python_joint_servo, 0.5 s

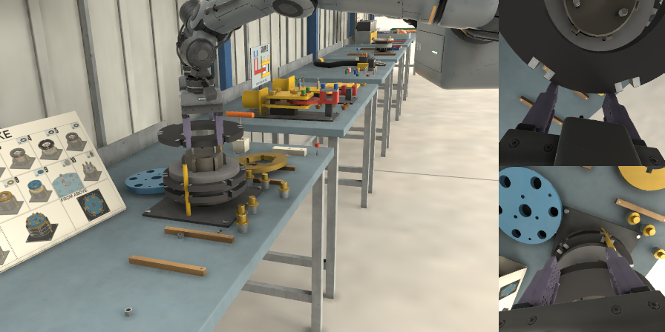R joints 101 20 -123 49 -73 28 16, 648 -281 218, 0 4 -100, -97 -25 -1, 64. L joints 101 -11 -119 49 -70 29 78, 586 -42 216, 1 -3 -100, -97 -26 0, 64. Torso joints 488. Base. Camera 357 1065 523, 10 -94 -32, -99 -10 -3
right.servo_j([1.754, 0.357, -2.142, 0.860, -1.270, 0.493, 0.278])
right.gripper.move(0.064)
left.servo_j([1.756, -0.191, -2.086, 0.862, -1.221, 0.500, 1.359])
left.gripper.move(0.064)
torso.move(0.488)
base.move(0.000, 0.000, 0.000)

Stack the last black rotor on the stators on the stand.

right.servo_j([1.703, 0.365, -2.120, 0.860, -1.229, 0.487, 0.290])
left.servo_j([1.702, -0.203, -2.082, 0.833, -1.168, 0.467, 1.368])
base.move(0.000, 0.000, 0.001)
